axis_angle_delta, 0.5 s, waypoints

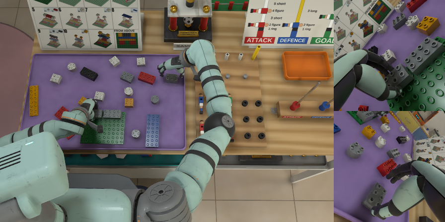R 575 -252 854, 0 1 -100, 13 99 1, 60, tips 13 3 104, 20 75 105, 6 75 105. L 417 38 836, 1 -1 -100, -100 4 -1, 26, tips 12 -20 104, 20 -59 105, 5 -59 105. Base. Camera 19 -237 1949, 35 0 -94, 1 -100 0

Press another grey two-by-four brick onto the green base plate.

right position: 0.0 0.0 0.0; gripper: 6.0; thumb: 0.0 0.0 0.0; index: 0.0 0.0 0.0; middle: 0.0 0.0 0.0
left position: 0.1 -0.4 0.0; rotation: -0.56 -0.55 0.61 0.8; gripper: 1.2; thumb: 0.1 -1.7 -0.5; index: -0.1 0.9 -0.2; middle: 0.0 0.9 -0.3
base: 0.0 0.0 0.0
